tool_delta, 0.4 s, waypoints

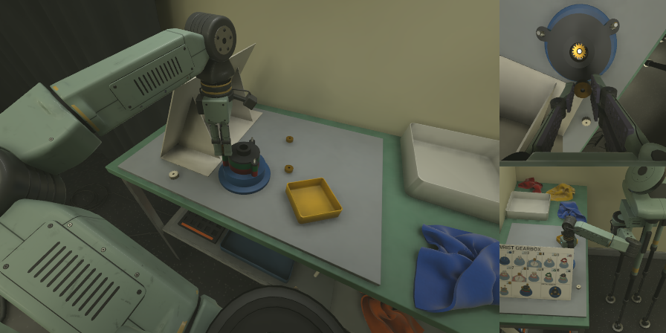R -69 330 410, 0 100 0, -3 0 -100, 24. Base. Head 18 45. Camera 458, 0 71 71, 100 0 0

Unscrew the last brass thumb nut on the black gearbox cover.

R500500500500500423515 B500500500 E500500
